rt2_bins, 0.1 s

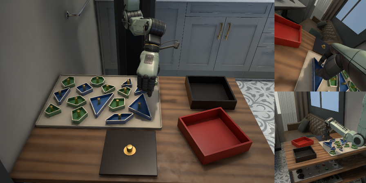R 572 177 98, 5 -1 -100, 99 -12 5, 6, tips 20 37 148, 21 73 150, 8 52 89, -13 48 79. Camera 1348 238 707, -78 -12 -62, -15 99 0

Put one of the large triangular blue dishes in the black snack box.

0 131 118 123 128 128 128 231 128 128 128 128 128 128 128 128 128 128 128 128
